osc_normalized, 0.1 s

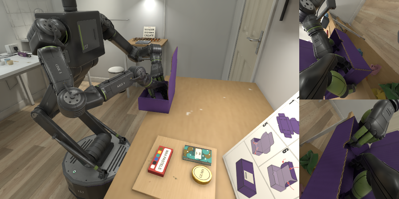R 481 -35 795, 43 -6 -90, 23 97 4, 81, tips 10 -2 124, 18 94 125, 4 94 125, -13 94 122, -28 96 107. L 440 91 813, 31 5 -95, 0 100 5, 32, tips 15 -24 124, 24 -73 125, 6 -70 124, -10 -40 64, -21 -39 58. Base. Camera 636 -812 1241, -24 84 -48, 97 26 -1

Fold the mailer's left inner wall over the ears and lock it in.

[0.000, 0.000, 0.000, 0.000, 0.000, 0.000, -0.64, 0.000, 0.000, 0.000, 0.000, 0.000, 0.000, 0.000, 0.000, 0.000, 0.000, 0.000, 0.000, 0.000, 0.000, 0.000, 0.001, 0.006, 0.000, -0.003, -0.002, 0.002, 0.68, 0.000, -0.009, -0.001, -0.003, 0.009, -0.001, 0.000, 0.009, 0.001, 0.000, -0.006, -0.010, 0.000, 0.000, 0.000, 0.000, 0.000, 0.000]
